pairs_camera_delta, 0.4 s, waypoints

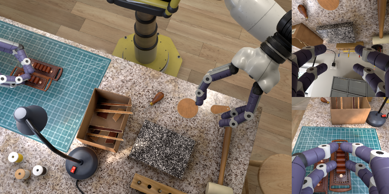R -466 -89 1010, 69 46 55, -33 88 -34, 3, tips 29 -17 232, 29 12 231, -29 26 235, -29 -23 235. L 230 36 882, -57 67 48, 73 68 -9, 75, tips 29 51 235, 29 -50 235, -29 -50 235, -29 50 235. Camera 1072, 0 -33 -95

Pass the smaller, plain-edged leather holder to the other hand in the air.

R: position x=+120 y=+0 z=-84 rotation rx=-5.7 ry=-5.1 rz=+1.0 grip=-1 thumb thumb_x=+0 thumb_y=+0 thumb_z=+0 index index_x=+0 index_y=+0 index_z=+0 middle middle_x=+0 middle_y=-11 middle_z=-4 ring ring_x=+0 ring_y=+11 ring_z=-4 | L: position x=-27 y=+2 z=+3 rotation rx=-7.2 ry=+13.8 rz=+7.5 grip=+1 thumb thumb_x=+0 thumb_y=+0 thumb_z=+0 index index_x=+0 index_y=+0 index_z=+0 middle middle_x=+0 middle_y=+0 middle_z=+0 ring ring_x=+0 ring_y=+0 ring_z=+0
